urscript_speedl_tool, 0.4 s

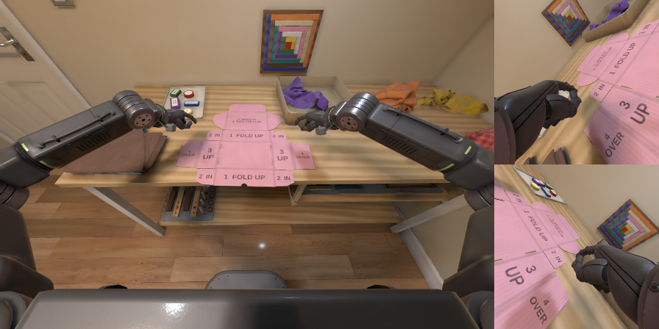R 210 396 450, -5 99 13, -35 -14 92, 0, tips 28 66 79, 24 92 102, 4 34 54, -8 32 49, -19 31 46. L -224 397 461, 4 99 13, -33 14 -94, 0, tips 27 -66 79, 24 -92 102, 5 -34 54, -8 -32 50, -19 -32 46. Base. Head 0 52. Camera 1292, 0 79 61, 100 0 0

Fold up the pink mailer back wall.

speedl(in_tool([-0.016, 0.022, 0.139, 0.02, 0.01, 0.02]), a=5) # right
rq_move(255) # right
set_thumb([0.000, 0.000, 0.000]) # right
set_index([0.000, 0.000, 0.000]) # right
set_middle([0.000, 0.000, 0.000]) # right
set_ring([0.000, 0.000, 0.000]) # right
set_little([0.000, 0.000, 0.000]) # right
speedl(in_tool([-0.015, -0.023, 0.141, 0.00, 0.00, 0.00]), a=5) # left
rq_move(255) # left
set_thumb([0.000, 0.000, 0.000]) # left
set_index([0.000, 0.000, 0.000]) # left
set_middle([0.000, 0.000, 0.000]) # left
set_ring([0.000, 0.000, 0.000]) # left
set_little([0.000, 0.000, 0.000]) # left
set_base([0.000, 0.000, 0.000])
set_head([0.00, 0.00])
